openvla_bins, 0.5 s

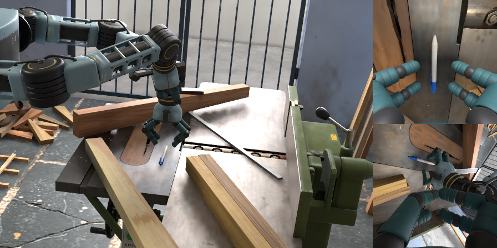R -56 -78 1677, 0 53 85, -26 -82 51, 0, tips 1 1 132, 19 13 106, -19 13 106, -19 -13 106. L -62 60 1846, -7 92 39, 99 11 -7, 42, tips 19 30 114, 19 -28 114, -19 -29 114, -19 28 114. Camera 818, 8 -92 -39

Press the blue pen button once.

128 128 128 128 128 128 0 128 128 128 128 128 128 128 128 128 128 128 128 131 80 108 128 128 128 100 128 128 128 128 128 128 128 128 128 128 128 128
